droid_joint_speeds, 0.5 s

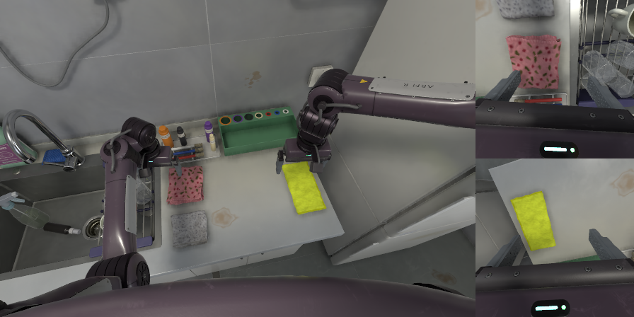R joints 91 42 -110 98 -70 -2 145, 475 -203 229, 0 0 -100, 0 100 0, 110. L joints 17 -3 12 81 -40 -100 29, 526 234 151, 0 0 -100, 0 100 0, 110. Torso joints 912. Base. Camera 126 -3 812, 56 -3 -83, -5 -100 0

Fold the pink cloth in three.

[0.01, 0.00, 0.01, 0.03, -0.01, -0.01, 0.03, 0.00, -0.02, -0.01, 0.03, 0.03, -0.01, -0.01, -0.02, 0.00, 0.000, 0.075, -0.183, 0.311]
